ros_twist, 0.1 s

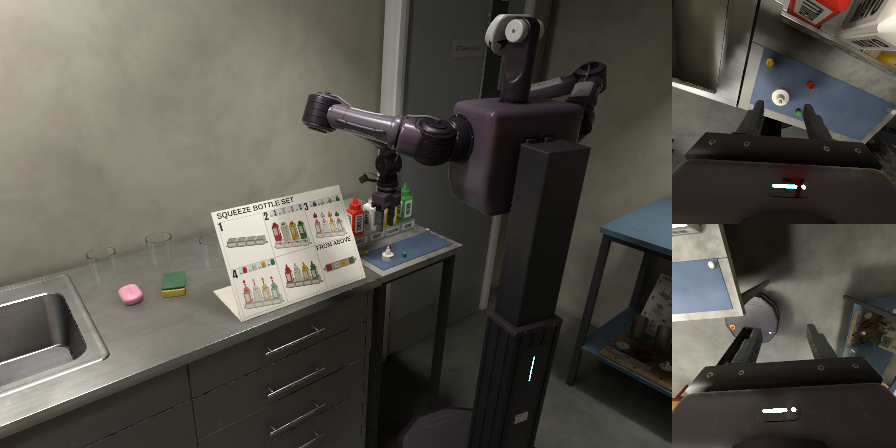R 402 -239 207, 0 0 -100, 26 -97 0, 64. L 349 193 120, -1 0 -100, 52 -85 -1, 56. Base. Camera -947 912 751, 85 -36 -39, -38 -92 1

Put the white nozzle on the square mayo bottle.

right_twist: {linear: {x: 0.000, y: -0.003, z: -0.001}, angular: {x: 0.00, y: 0.00, z: 0.00}}
right_gripper: {position: 0.064}
left_twist: {linear: {x: -0.047, y: -0.015, z: -0.091}, angular: {x: -0.04, y: 0.00, z: 0.37}}
left_gripper: {position: 0.056}
cmd_vel: {linear: {x: 0.000, y: 0.000}, angular: {z: 0.00}}
